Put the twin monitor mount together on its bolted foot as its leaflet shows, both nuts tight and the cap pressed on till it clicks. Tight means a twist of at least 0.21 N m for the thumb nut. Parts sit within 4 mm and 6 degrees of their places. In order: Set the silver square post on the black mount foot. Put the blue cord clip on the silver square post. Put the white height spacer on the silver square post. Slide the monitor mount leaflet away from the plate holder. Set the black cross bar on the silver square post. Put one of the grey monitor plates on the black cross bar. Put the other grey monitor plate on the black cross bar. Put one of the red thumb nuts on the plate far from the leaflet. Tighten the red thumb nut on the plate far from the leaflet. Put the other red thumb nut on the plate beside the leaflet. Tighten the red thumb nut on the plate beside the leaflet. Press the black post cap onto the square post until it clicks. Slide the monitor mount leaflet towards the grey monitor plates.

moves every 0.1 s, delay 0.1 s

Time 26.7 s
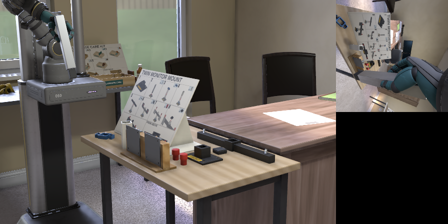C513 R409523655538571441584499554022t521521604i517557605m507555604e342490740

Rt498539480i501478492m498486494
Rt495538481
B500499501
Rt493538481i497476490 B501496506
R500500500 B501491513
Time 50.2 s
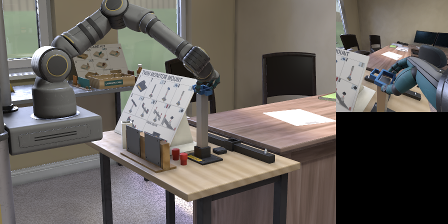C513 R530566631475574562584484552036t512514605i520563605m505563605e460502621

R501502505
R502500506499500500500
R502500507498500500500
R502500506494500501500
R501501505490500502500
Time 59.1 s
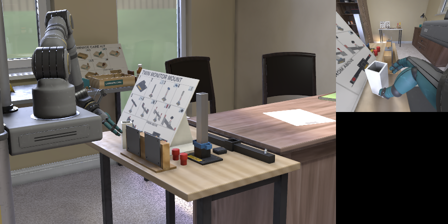C513 R452613673569571514520500402054t513506604i520573605m506573606e406512658

R516515502
R510508501
hold
hold
hold
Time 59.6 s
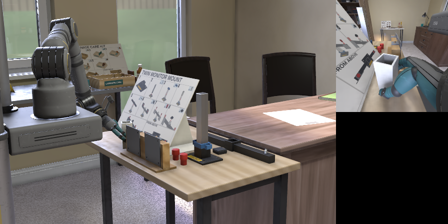C513 R458619674570570514520500402054t513506604i520573605m506573606e408518661

hold
Rt500506500i500495500m500495500
hold
Ri500495500m500495500
Rt500505500i500495500m500495500
Rt500504500i500495500m500495500
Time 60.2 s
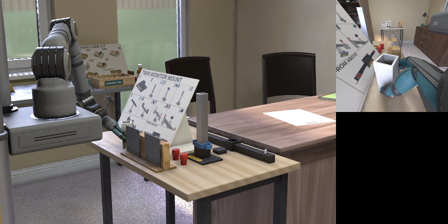C513 R458619674570570514521500402044t513511604i520568605m506568606e408518661

Rt500504500i500495500m500494500
Rt500504500i500495500m500494500
Rt499500500i500499500m500499499
Rt501516497i499494499m500493497
Rt503531491i499487497m499487495
Rt504541484i498481495m499481493
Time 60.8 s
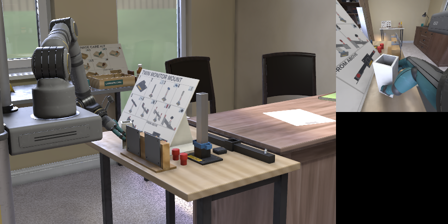C513 R458619674570570514521500402036t513515604i520563605m506563605e408518661

Rt504539484i498480495
R500493500t504539483i498478494m499479492
R500482500
R503469501499496500500
R507458502495489500500
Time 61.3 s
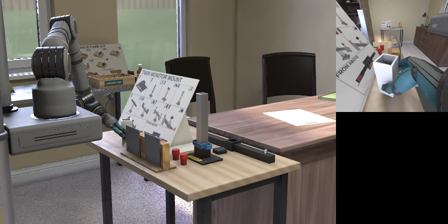C513 R458615674569570515521500402033t513517604i520563605m505563605e408516660

R513450504493484499500
R519445506492482499500e497460474
R525444507493482499500
R530445507494482500500
R535446505494481501500
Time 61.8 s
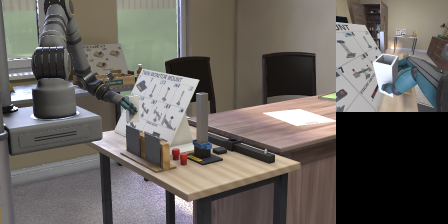C513 R465592677564572525545490411033t513517604i520563605m505563605e408498650

R539448502494481501500
R542451499495480502500
R544454496496479502500
R547456491496476503500
R549459486497474504500
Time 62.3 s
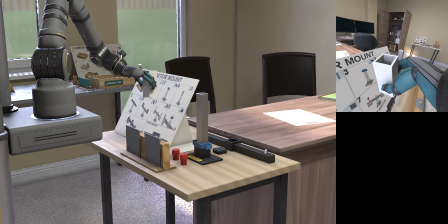C513 R483569678552577538571486432033t513517604i520563605m505562605e414483631

R548462479498471505500
R544467472499469506500
R535472465500468506500
R526477461501467506500
R515481459503467506500
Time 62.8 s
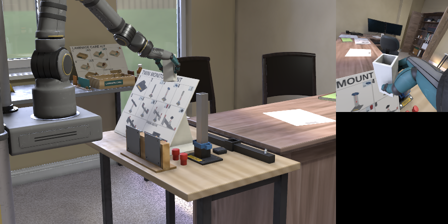C513 R502554667523581554596491473033t513516604i520563605m505562605e418475607

R506484458504467506500
R499486460505467506500
R494489463507468506500
R491491469507470505500
R491493476508472504500
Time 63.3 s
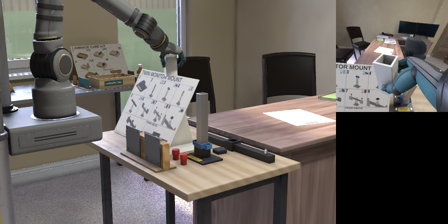C513 R501547650485577562597500524033t513516604i520563605m505562605e417474596

R493495484508476503500e525504529
R497498492506481503500
R500499497504488502500
hold
R501500500501498501500
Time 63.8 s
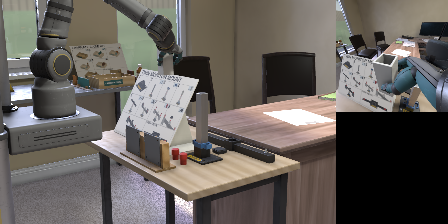C513 R498545644463571560585500553033t513516604i520563605m505562605e426476606

hold
hold
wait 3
R500500501
hold
hold
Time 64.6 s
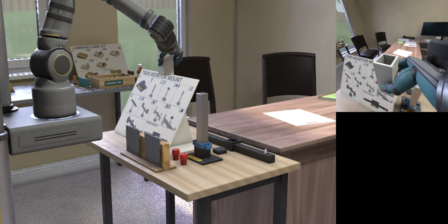C513 R498545644462570560584500554033t513516604i520563605m505562605e427477607

R501500500
hold
hold
Ri498478493m500480493 B502497500
B510487501
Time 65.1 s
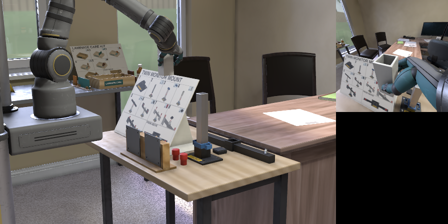C513 R498545644462570560584500554033t513516604i520563605m505562605e427477607

B519475503
B527465504
B532459504
B533458504
B529462503
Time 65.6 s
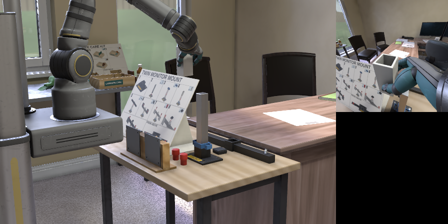C513 R517545638461570560584500555033t512516604i521562605m507563605e444477602

B522471502
B512484502
hold
hold
hold
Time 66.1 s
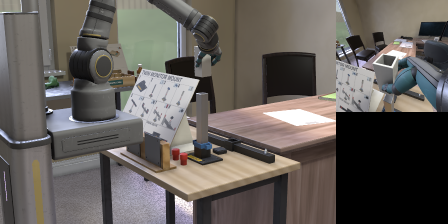C513 R529545634461570559583500555033t512517604i521562605m507563605e459477596

hold
Rt506539483
hold
hold
R501507504495501501500
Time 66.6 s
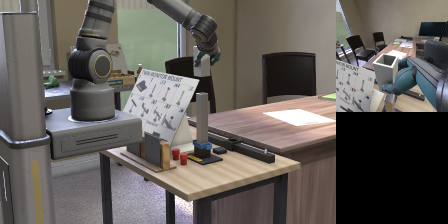C513 R529545634461570559583500555033t513516604i521562605m507563605e459477597

R502514507491502502500
R503520510487503503500
R503521510487502503500
R502519508488501503500
R502516505491501503500
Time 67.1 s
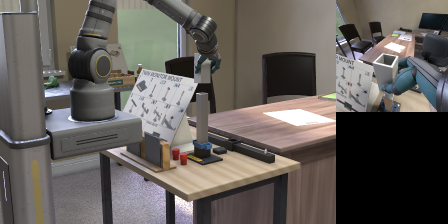C513 R529553638459577549585511552033t513516604i521562605m507563605e459477599

R501509502494501502500
hold
R501500500
hold
hold
R501502499501498500500t506540482
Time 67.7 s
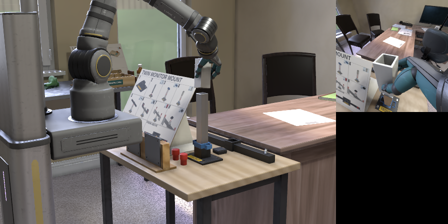C513 R530556638458579544585517550033t513516604i521562605m507563605e460478602

R501505499
R501507499501498500500
R500507500
R500506500
R500505499
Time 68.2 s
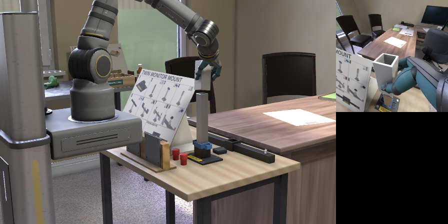C513 R530559638457579544583516553033t514516604i521562605m507562605e462479603

R500504497
R499502495
R499501493501500500500
R499501492503500499500
R500502492507500498500
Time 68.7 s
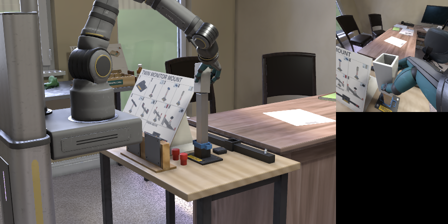C513 R529560637457579544583516553033t514516604i521562605m507562605e463479603

R500503493510500498500
R499505494512500498500
R499506496512500498500
R500507498509500498500
R501507500506500499500
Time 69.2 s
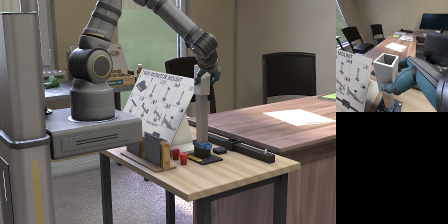C513 R529562634460573555584505554033t514516604i521562605m507562605e466480603

R501505501
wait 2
R500500500
hold
R500502500
R500515500
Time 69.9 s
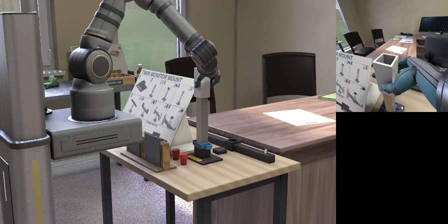C513 R529564635460570559584502554033t514516604i521562605m507562605e469482604

R500530500
R501542500501499500500
R501548500501499499500e532528519
R500552499
R500552499500500499500
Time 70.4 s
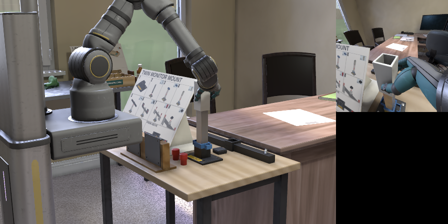C513 R529577635460570559583501555033t514516604i521562605m507562605e478489609

R500551500
R500548500500499499500
R500539500
R500529499
R500516499
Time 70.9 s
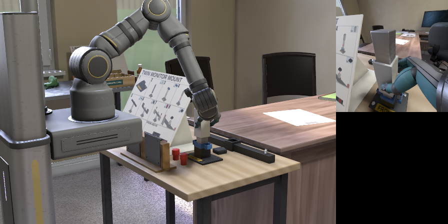C513 R529600635460570559583500556033t514516604i521562605m507562605e491504614

R500507500
hold
hold
R500500500t502531489i497483496m498485496
R500499499t501511498i499494499m499495499
R500498499t500499500i500501500m500501500
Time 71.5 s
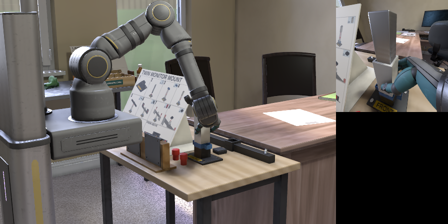C513 R529604635460570559583499556034t515516604i521563605m506562605e493507614

R501497498t500499500
R503491494t500499500i500502500m501502500
R506484490t501499500i500502500m500502500
R509480487t500494500i500505500m500505500e496491496
R509479486t499490500i500511500m499510500e496491496
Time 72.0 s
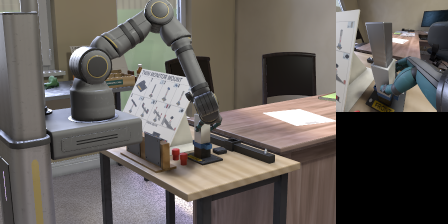C513 R531600632460570559583500556040t515513605i521566605m507566606e493505613

R508482488t499492500i499509500m499508500
R506485491t499496500i499504500m499504500
R504491495t499500500i499499500
hold
hold
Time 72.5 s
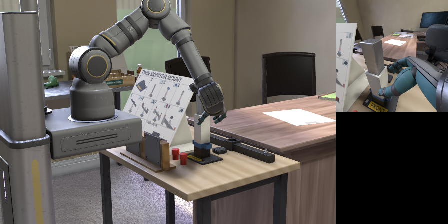C513 R533594628460570559583500556055t513505605i520574606m506573606e491502611

hold
R507487496499497500500t500502500i500498500m500497500
R514473493498494500500t500507500i500493500m500491500
R522457495497492501500t500511500i500489500m500488500
R525449500495491501500t499511500i500489500m500488500
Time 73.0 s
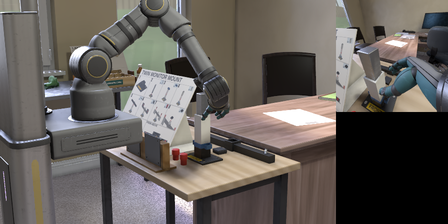C513 R537587626458571556580501560047t513509605i520569606m506568606e490500610

R524444510493490502500t500510500i500495500m500494500e487488503
R520444519492491502500t500503500i500494500m500496500e486490507
R510450532491493503500t500504500
R500458543490495504500t500507498i500494499m499494498
R489469551490497505500t500502500i500499500m500499500
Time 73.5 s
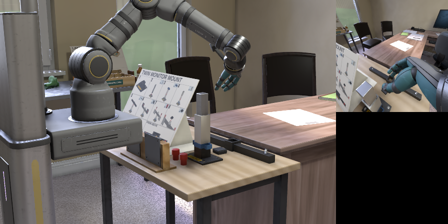C513 R545563634448575540571512570026t513519605i520558606m506559606e484495611

R482478555491500506500
R477485557492503507500i500501500
R474489557492504507500t500499500m500501500e474494517
R472492556492505507500e475496518
R472494556493506507500e477498517
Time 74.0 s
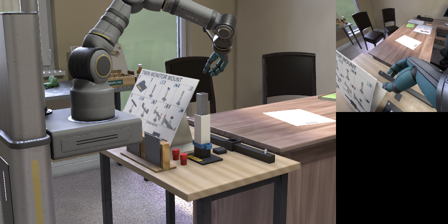C513 R535555659441575530570529565024t513521605i520557605m506558606e473490618

R471495556494507507500e479500516
R471497554494508507500
R472500550494508507500
R473502543494508507500
R477506531496507507500
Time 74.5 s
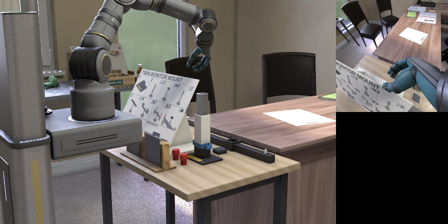C513 R521553684436571529572544553024t513521604i520557605m506558605e463490626

R482508520497506505500
R490507510498504503500
hold
hold
hold
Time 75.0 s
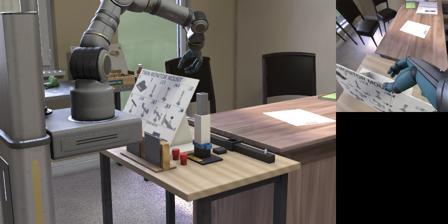C513 R515556692434568531573550546024t513521604i520557605m506558605e460491629

hold
hold
hold
R501499498
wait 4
R491508505
R482516510
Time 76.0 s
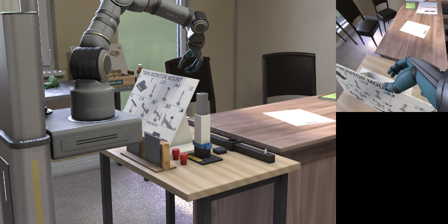C513 R515556691434568531573550546024t513521604i520557605m506558605e460491629

R475521514500499500500
R475522513e487502507
R479519511
R484516508
R491509504
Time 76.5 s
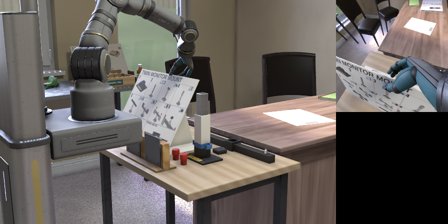C513 R505565697433568530573550547024t513521604i520557605m506558605e455492631

hold
hold
hold
Rt500503500i500498500m500497500
Rt500505500i500495500m500495500
Rt500505500m500495500
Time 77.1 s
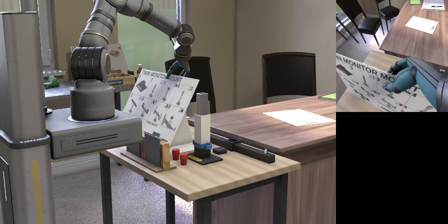C513 R503567698434568530573550547022t513522604i520557605m506557605e454492631

Rt500505500i500495500m500495500
Rt500504500i500495500m500495500
Rt500504500i500495500m500495500
Rt500504500i500495500m500494500
Rt500505500i500495500m500494500
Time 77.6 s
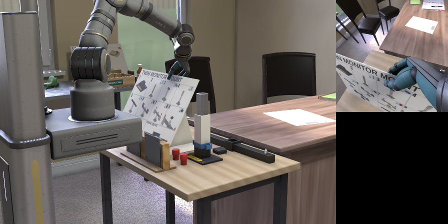C513 R503567698434568530573550547008t513529605i520549605m506549606e454492631

Rt500505500i500495500m500494500
Rt500505500i500495500m500499500
R499500501t500502500i500497500m500498499
R495501508500499500500t501515493i498493496m499492495
R490502517500498500500t504529484i496486492m498484490
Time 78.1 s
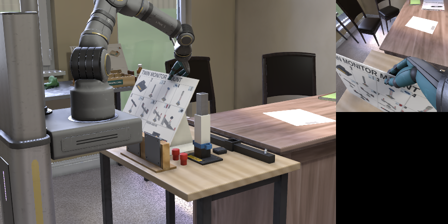C513 R503567698434568530573550547000t513532605i521545606m506545606e454492631

R486502523500497500500t506537475i495482489m498481487
R485501526500496500500t506536476m498482488
R484501526500496500500m498482489
R484501526500497500500t506535477
R484501526500497500500
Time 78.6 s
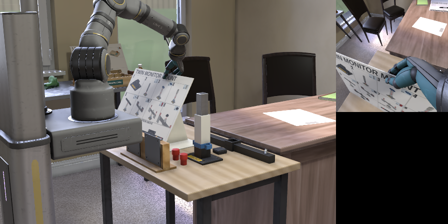C513 R497567709432569527570550550000t513534604i519544605m505543605e453495635

R484502527500497500500
R484501527500497500500
R484501526500497500500
R484501526501497501500
R485502526501497501500
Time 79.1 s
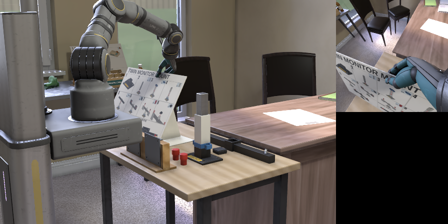C513 R489567721431569523568550554000t513534604i519543605m505543605e452500639

R487502523500497500500
R488501519
R492501512500499500500
hold
hold
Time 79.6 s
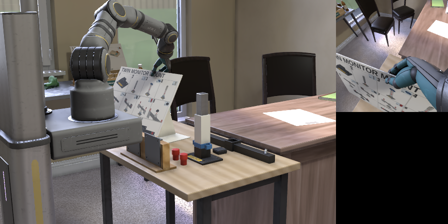C513 R484567729430569521566550556000t513534604i519543604m505543605e453505643

hold
R501501500t502520491i498491496m499491495
R501500500t499500500i500499500m500499500
R502500500t500499500i500501500m500501500
R504498499t500499500i500502500m500502500
R510491497t501499500i500502500m500502500
R517484494t500499499i500503500m500503500
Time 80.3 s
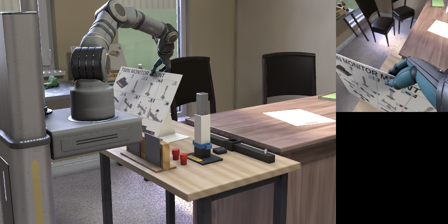C513 R484567729430568521566550556001t512531605i519545605m505544605e453506643

R523479492t501493499i500509500m500509500
R524477492t500487499i500512500m500513500
R520480493t500489500
R515484495t500494501i501506501
R509491496t500499501
